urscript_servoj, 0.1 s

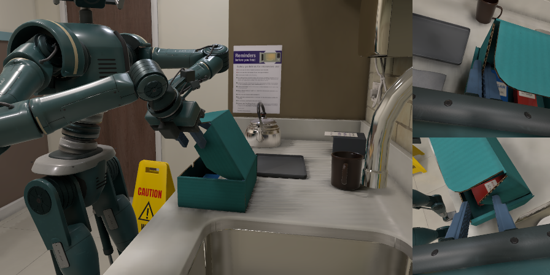R joints 29 61 -23 114 -80 73 -46, 428 -210 162, 18 70 -70, 98 -20 5, 36. L joints 92 10 -115 125 -155 105 125, 434 23 141, 88 6 -47, 8 -100 2, 2. Torso joints 475. Base. Camera 685 -973 336, -28 94 -20, 96 28 0
servoj([0.4984, 1.0704, -0.3971, 1.9889, -1.3919, 1.2704, -0.8010]) # right
rq_move(172) # right
servoj([1.6022, 0.1825, -2.0048, 2.1813, -2.6974, 1.8248, 2.1862]) # left
rq_move(250) # left
set_torso([0.475])
set_base([0.000, 0.000, 0.0000])

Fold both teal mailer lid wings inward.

servoj([0.5005, 1.0676, -0.3999, 1.9900, -1.3949, 1.2722, -0.7979]) # right
servoj([1.6037, 0.1794, -2.0065, 2.1802, -2.6957, 1.8236, 2.1833]) # left
rq_move(255) # left
